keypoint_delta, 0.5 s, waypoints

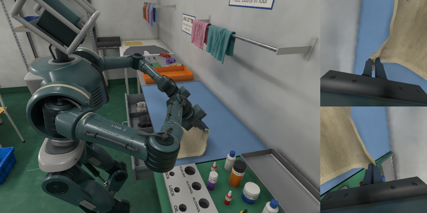R 205 526 674, 68 72 14, 70 -70 14, 4. L 165 527 864, 69 71 15, -69 71 -15, 9. Base. Camera 1472, 0 52 86, 100 0 0

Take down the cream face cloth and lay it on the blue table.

R506506502496502499502496500 L506505501504497501497503500 B500500500
